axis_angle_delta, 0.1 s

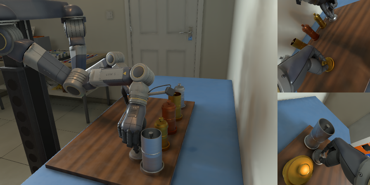R 597 -242 50, 0 0 -100, 0 -100 0, 4, tips 15 32 125, 16 60 126, 6 44 74, -10 40 66, -21 39 59. L 451 42 50, 0 0 -100, -86 51 0, 4, tips 15 -33 124, 16 -59 125, 6 -44 74, -10 -40 65, -21 -39 59. Base. Camera 815 -764 458, -34 87 -36, 94 35 -5

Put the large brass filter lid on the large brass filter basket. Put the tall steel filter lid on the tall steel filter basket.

right position: 0.0 0.0 0.1; gripper: 0.0; thumb: 0.1 0.4 -0.1; index: 0.1 -0.6 -0.2; middle: 0.0 0.0 -0.3; ring: 0.0 0.0 -0.3; little: 0.0 0.0 -0.2
left position: 0.0 0.1 0.1; rotation: 0.70 0.61 -0.37 0.1; gripper: 0.0; thumb: 0.1 -0.6 -0.1; index: 0.1 0.6 -0.1; middle: 0.0 0.0 -0.2; ring: 0.0 0.0 -0.2; little: 0.0 0.0 -0.3
